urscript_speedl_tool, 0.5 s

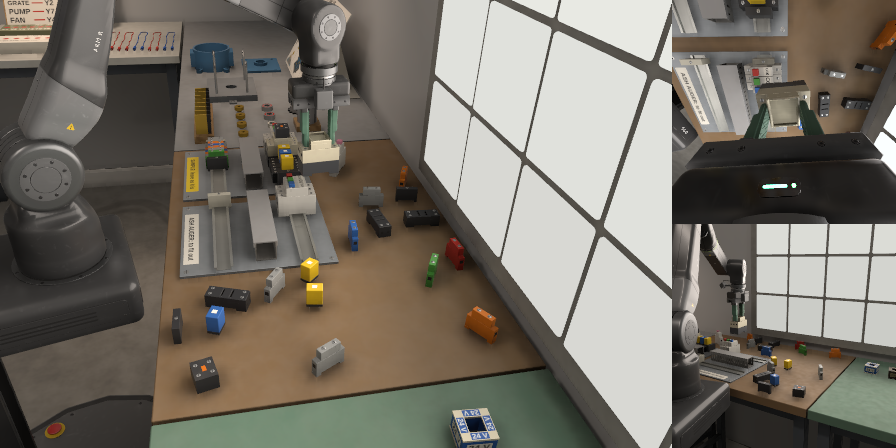R -22 464 1045, 0 100 0, 96 0 28, 42. Base. Camera 1494, 2 54 84, 100 -3 0

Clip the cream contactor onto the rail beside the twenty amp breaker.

speedl(in_tool([-0.066, -0.089, 0.112, -0.01, 0.01, 0.14]), a=5)
rq_move(182)
set_base([0.000, 0.000, 0.000])
